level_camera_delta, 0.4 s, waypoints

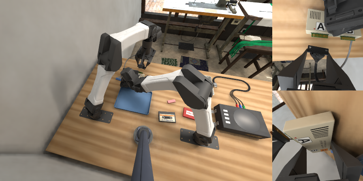R -24 591 478, -30 54 79, -22 76 -61, 70. L 41 532 531, -2 98 18, -91 -10 40, 57. Camera 630, 0 85 52, 100 0 0

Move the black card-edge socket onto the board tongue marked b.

R500500500500500500490 L455501508492496498490
